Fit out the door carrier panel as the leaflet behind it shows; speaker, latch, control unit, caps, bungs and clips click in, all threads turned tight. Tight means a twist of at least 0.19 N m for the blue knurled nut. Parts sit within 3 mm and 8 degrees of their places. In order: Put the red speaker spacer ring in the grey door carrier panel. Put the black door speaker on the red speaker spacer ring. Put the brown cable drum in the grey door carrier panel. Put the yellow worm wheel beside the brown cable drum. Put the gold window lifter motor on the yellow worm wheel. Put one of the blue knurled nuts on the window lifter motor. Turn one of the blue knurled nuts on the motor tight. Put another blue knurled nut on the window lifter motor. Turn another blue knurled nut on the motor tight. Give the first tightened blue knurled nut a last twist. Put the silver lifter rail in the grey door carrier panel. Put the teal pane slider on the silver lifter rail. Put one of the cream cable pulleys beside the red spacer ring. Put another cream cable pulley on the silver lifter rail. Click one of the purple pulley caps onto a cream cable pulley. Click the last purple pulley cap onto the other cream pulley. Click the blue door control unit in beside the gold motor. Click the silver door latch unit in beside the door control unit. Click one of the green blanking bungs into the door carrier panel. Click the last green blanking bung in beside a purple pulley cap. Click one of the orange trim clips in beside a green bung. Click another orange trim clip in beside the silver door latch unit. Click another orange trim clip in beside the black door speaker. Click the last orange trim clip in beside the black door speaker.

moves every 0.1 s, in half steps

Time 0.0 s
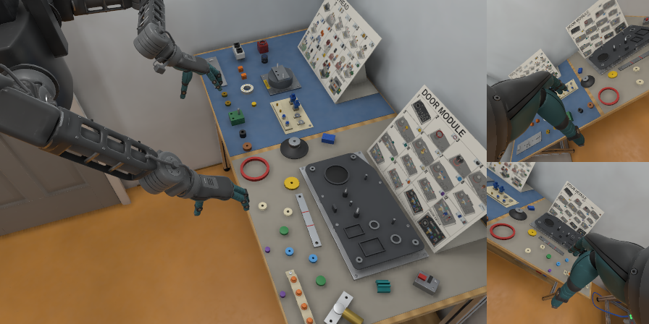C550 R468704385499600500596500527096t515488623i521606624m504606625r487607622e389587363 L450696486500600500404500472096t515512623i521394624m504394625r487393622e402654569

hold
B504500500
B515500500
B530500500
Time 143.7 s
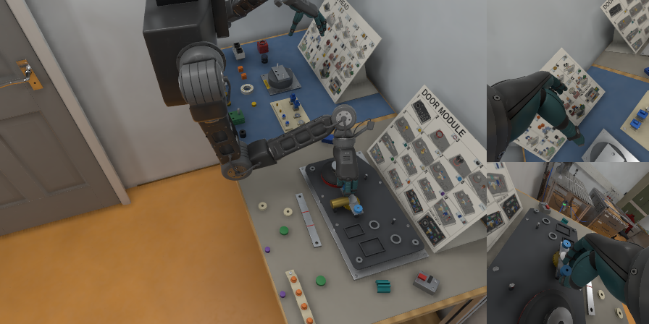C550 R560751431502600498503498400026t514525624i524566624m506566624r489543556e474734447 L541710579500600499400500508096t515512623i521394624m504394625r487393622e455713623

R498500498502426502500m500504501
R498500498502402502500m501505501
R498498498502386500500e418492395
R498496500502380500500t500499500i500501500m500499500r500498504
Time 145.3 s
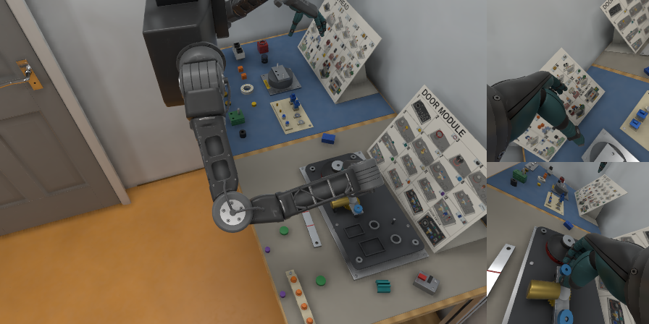C550 R560751430499600500498500600029t516525624i524569625m506569625r490540566e476704381 L541710579500600499400500508096t515512623i521394624m504394625r487393622e455713623

R502498500500380502500t499499500
R500500502500380502500t499502500i500498500m500498500
R500500506500382502500t500504500i500495500m500496500e596478534
R500500504500382502500m500496500e589456523
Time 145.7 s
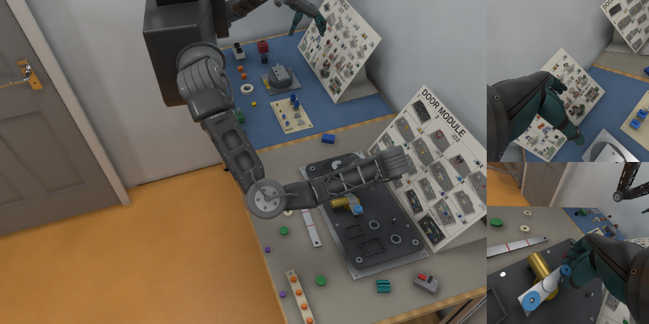C550 R560751431499600500432499573026t515527624i524567625m506567625r490540566e497702388 L541710579500600499400500508096t515512623i521394624m504394625r487393622e455713623

R502500500500396502500t500504500i500495500m500496500
R502500498500418502500t500504500i500495500m500496500e547474517
R498502502500468500500i500499500m501500500
R500500498498522500500t500501500m500501500
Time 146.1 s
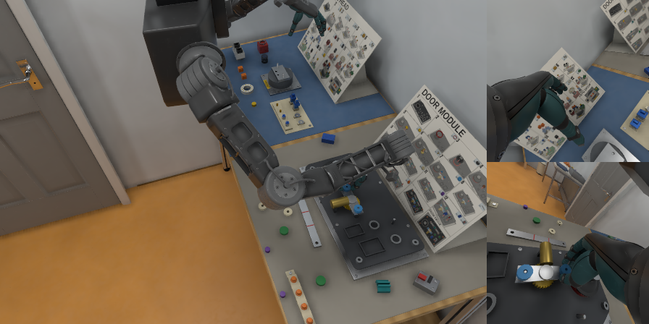C550 R560751431499600499404499529019t515530624i524564626m507564625r490540566e507696391 L541710579500600499400500508096t515512623i521394624m504394625r487393622e455713623

R500502498500570500500t500504498i499495498m500498499
R500502498500598500500t501510497i499492498m499494498r500500497
R498500498500612500500t502516495i498489497m499491497e431486444
R498500498502618500500i498491497r500500497
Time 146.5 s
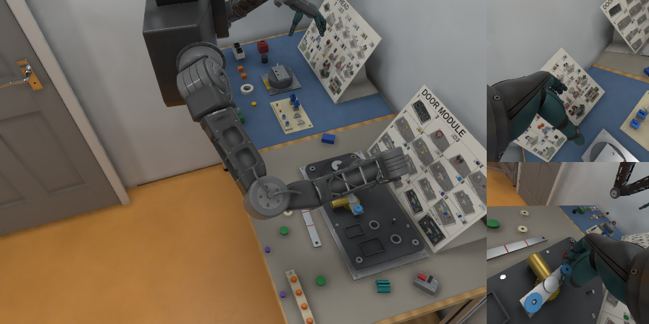C550 R560752430498600499444500583016t514531624i524562625m506563625r490540563e498695384 L541710579500600499400500508096t515512623i521394624m504394625r487393622e455713623

R500500498502618498500t503516495r500500497
R500500498502618498500
R500498500502614498500r500500497
R500498498502608498500i499490497r500501497
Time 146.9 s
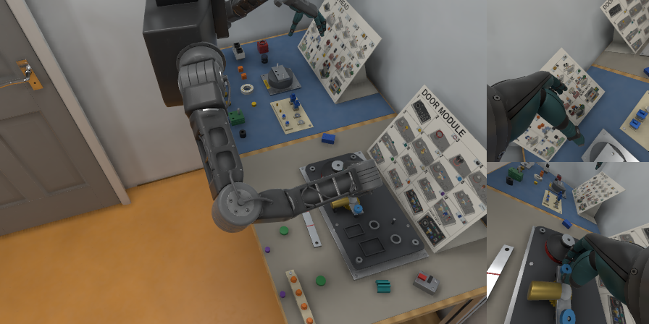C550 R559752430499600501521500598016t514532624i523563625m506563625r490540560e481686371 L541710579500600499400500508096t515512623i521394624m504394625r487393622e455713623

R500498500502596498500
R500498500502580498500
R500498500502566498500r500501498
R500498502500560500500
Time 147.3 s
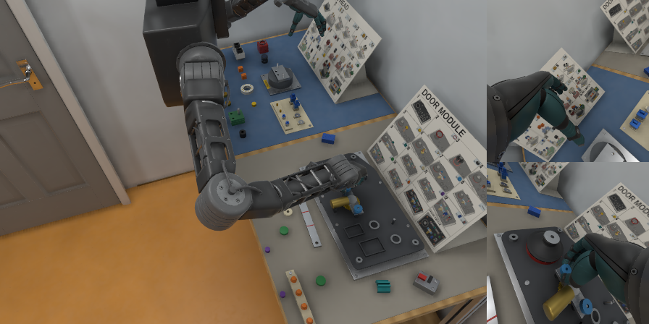C550 R559752430500600501569499573016t515532624i524563625m506562625r490542557e475670365 L541710579500600499400500508096t515512623i521394624m504394625r487393622e455713623

R500500504500560500500e490490497
R500500504502562500500t503513497i498491498m500494498r500501499e470536504
R500498502502564498500t503515495e451574511
R500500502500568498500
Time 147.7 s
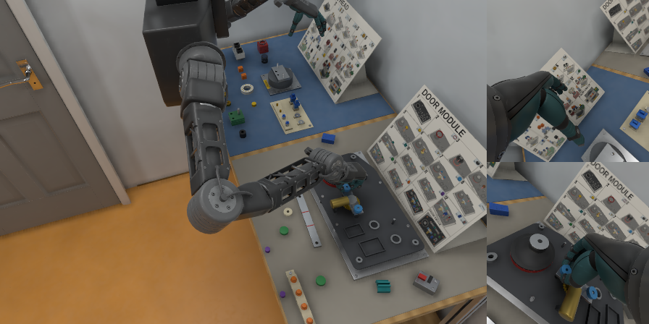C550 R559752431500600502590499543016t514531624i524562625m506562625r490543556e470675366 L541710579500600499400500508096t515512623i521394624m504394625r487393622e455713623

R500500500500586500500t503516495m500494497
R502500500500604500500i499491497
R502500502500616500500
R502500502500618500500
